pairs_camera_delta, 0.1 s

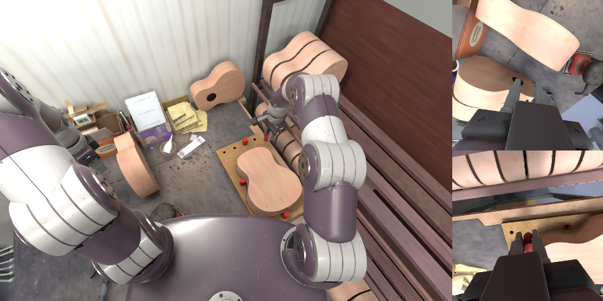R 187 -66 919, -1 51 86, 50 75 -44, 20. L -419 50 689, 0 52 85, 78 54 -33, 29. Base. Camera 1657, 0 -52 -86

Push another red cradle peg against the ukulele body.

R: position x=+34 y=+30 z=-17 rotation rx=-0.5 ry=+0.2 rz=-0.1 grip=-20 | L: position x=+0 y=+0 z=+0 rotation rx=+0.0 ry=-0.1 rz=+0.0 | base forward=+0 left=+0 turn_left=+0.0
